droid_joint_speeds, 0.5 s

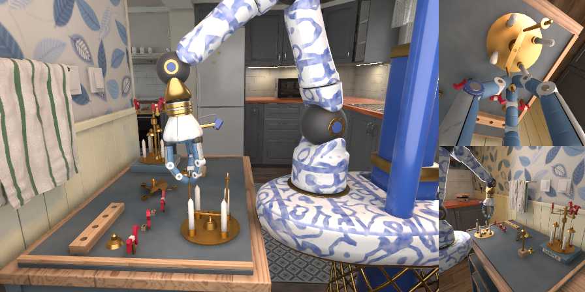R joints -17 12 -8 119 8 55 -79, 397 82 966, -12 7 -99, 13 99 5, 1, tips 0 -9 145, 7 4 146, -9 5 145. Torso joints 517. Camera 321 668 1191, 1 -97 -25, -100 -1 -1

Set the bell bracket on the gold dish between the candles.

[0.02, 0.06, 0.00, 0.00, 0.03, -0.02, -0.02, 1.00, 0.000, 0.000, 0.000, 0.000, 0.000, 0.000, 0.000, 0.000, 0.000, 0.000]
